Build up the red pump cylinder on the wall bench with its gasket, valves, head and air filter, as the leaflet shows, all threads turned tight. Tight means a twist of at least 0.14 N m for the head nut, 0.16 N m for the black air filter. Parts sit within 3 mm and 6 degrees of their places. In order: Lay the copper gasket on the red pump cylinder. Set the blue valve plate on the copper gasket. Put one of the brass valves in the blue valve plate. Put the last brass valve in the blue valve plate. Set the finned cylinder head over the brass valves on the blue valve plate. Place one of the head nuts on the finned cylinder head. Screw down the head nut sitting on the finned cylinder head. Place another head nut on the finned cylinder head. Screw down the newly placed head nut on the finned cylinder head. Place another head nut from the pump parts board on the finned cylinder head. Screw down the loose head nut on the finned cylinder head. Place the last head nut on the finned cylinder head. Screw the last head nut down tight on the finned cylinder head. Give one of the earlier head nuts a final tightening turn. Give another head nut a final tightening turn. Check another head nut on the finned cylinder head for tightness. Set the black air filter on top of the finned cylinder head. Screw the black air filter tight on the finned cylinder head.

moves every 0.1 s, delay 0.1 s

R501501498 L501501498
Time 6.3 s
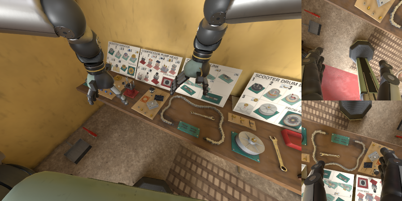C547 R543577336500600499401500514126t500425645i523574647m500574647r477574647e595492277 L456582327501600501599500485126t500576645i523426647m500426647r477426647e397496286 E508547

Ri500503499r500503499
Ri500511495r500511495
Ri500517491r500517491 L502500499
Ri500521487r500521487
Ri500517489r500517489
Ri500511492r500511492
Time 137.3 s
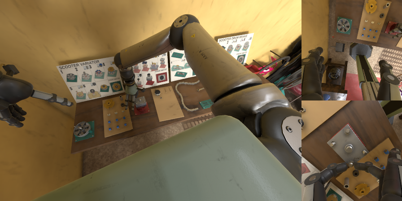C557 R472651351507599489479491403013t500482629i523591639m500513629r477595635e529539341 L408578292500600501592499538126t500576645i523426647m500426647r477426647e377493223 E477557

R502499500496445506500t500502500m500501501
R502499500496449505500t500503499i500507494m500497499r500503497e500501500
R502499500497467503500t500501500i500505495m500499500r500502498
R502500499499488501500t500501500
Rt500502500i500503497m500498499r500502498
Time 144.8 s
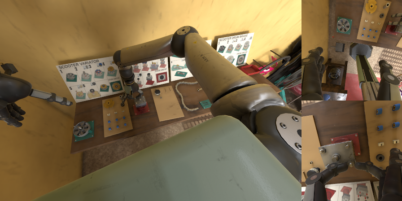C557 R472651351508599489403505478015t500483629i523593637m500515630r477593637e531547342 L408577292500600501592499538126t500576645i523426647m500426647r477426647e377493223 E477557

R501499498496448506500i500508494r500507494
R501499498496445505500
R502499499496444505500i500502498e490486496
R502499499495445506500r500502499
R502499499495446506500i500502498
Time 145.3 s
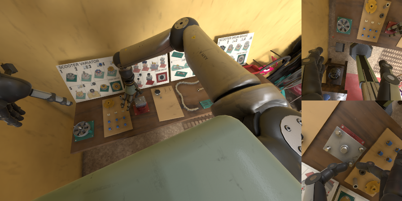C557 R472651351508599489465493407016t500482629i523601631m500516630r477602630e529539341 L408577292500600501592499538126t500576645i523426647m500426647r477426647e378493223 E477557

R502499499496446506500t500501500i500502498m500499500e496493498
R502499500496445506500t500505500m500496500e498497499
R503500500496447506500m500495500e497501499
R502500500497458504500t500505500e499502500
R502500499498473503500t500503498i500502498m500495497r500498501e501504501
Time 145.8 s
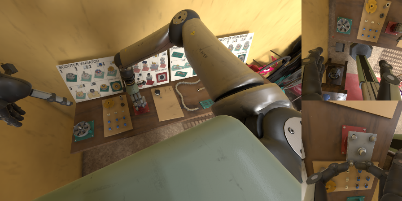C557 R472651351508599489560487421009t500485629i523600632m500512630r477603629e528537341 L408577292500600501592499538126t500576645i523426647m500426647r477426647e377493223 E477557

R501500499500504500500t500507495i500499501m500488492r500495504
R501500498503536496500t500508494i500496503m500486491r500494505
R501499499504552495500t500509495i500494505r500494505
R501499499504555495500i500493505m500486492r500494505
R501500499504556494500i500493505m500487492r500493505e501513501
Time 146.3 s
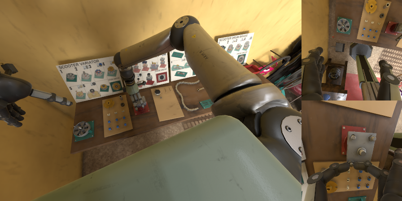C557 R472651351508599489533487406007t500486629i523596635m500511630r477597634e530542342 L408577292500600501592499538126t500576645i523426647m500426647r477426647e378493223 E477557

R500500499504555494500t500508495m500488493r500493504
R500500499505554494500t500507496i500494504m500489494r500493504
R500500499505555494500r500493504e497505500
R500500499504555495500t500506496m500491495r500493504e497499499
R500500499504555495500t500505497m500492496e498501499
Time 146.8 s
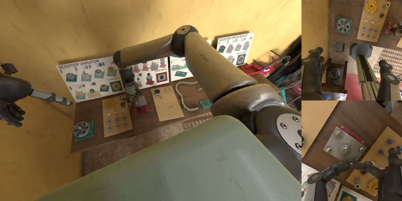C557 R472651351508599490427499431007t500486629i523587641m500511630r477586641e531547342 L408577292500600501592500538126t500576645i523426647m500426647r477426647e377493223 E477557

R501500499503544496500t500502499i500501500m500497499r500500499
R501499499502526497500t500501500m500501500r500504497e497501500
R501499499500495500500t500499500e494491499
R501499498497464504500i500501499m500502500e494488498
R501499498496448506500t500498500i500501499m500502500
